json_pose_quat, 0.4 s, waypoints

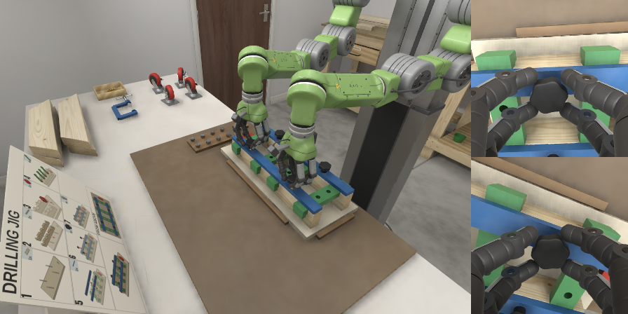R 584 -72 989, 0 0 -100, 38 -92 0, 19, tips 18 -17 146, 18 18 147, -18 18 146, -18 -19 146. L 585 137 988, 0 0 -100, -8 -100 0, 20, tips 18 17 147, 18 -19 147, -18 -18 147, -18 18 147. Base. Camera 997 521 1481, -40 -68 -61, -85 52 -1
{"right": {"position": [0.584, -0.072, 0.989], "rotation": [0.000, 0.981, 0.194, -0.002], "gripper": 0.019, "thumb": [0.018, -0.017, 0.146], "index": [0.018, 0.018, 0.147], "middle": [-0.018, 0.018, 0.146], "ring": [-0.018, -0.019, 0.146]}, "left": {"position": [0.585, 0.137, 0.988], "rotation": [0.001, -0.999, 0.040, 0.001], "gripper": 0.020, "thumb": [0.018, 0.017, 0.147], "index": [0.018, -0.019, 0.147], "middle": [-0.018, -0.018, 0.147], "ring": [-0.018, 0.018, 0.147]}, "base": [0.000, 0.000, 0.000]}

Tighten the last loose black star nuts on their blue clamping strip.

{"right": {"position": [0.584, -0.072, 0.988], "rotation": [0.000, 0.998, -0.058, 0.001], "gripper": 0.000, "thumb": [0.018, 0.005, 0.135], "index": [0.018, -0.015, 0.129], "middle": [-0.018, -0.014, 0.129], "ring": [-0.018, 0.013, 0.130]}, "left": {"position": [0.586, 0.137, 0.987], "rotation": [0.001, -0.957, 0.289, 0.001], "gripper": 0.000, "thumb": [0.019, 0.000, 0.140], "index": [0.018, 0.004, 0.137], "middle": [-0.018, 0.006, 0.137], "ring": [-0.018, -0.005, 0.137]}}
